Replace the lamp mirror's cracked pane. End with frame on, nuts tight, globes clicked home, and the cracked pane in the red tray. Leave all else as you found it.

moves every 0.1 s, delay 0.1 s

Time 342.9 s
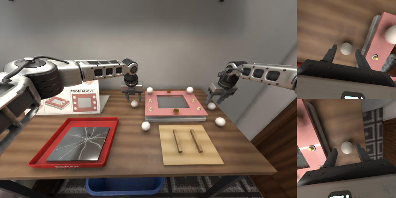C536 R599589367499599516600501502058e604522287 L484589372500599516600500503058e436525311 E506536

R500517500 L500517500
R500510500 L501509500
R500503500 L500504500
hold
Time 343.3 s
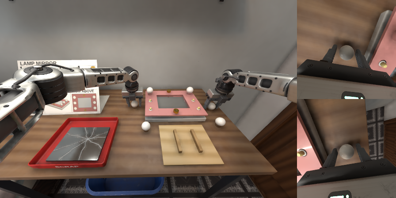C536 R599596367499599516600501502058e604526288 L484597372500599516600500503058e436529311 E506536

hold
R500500500500499499471 L500499500500500500471
hold
R499500500500500500500
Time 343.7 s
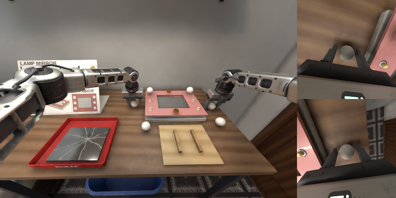C536 R599596367500599516600500503053e604526288 L484597372500599516600500503043e436529311 E506536

hold
R500498500 L500498500
R500489500 L500490500
R500477500 L500479500e498486498
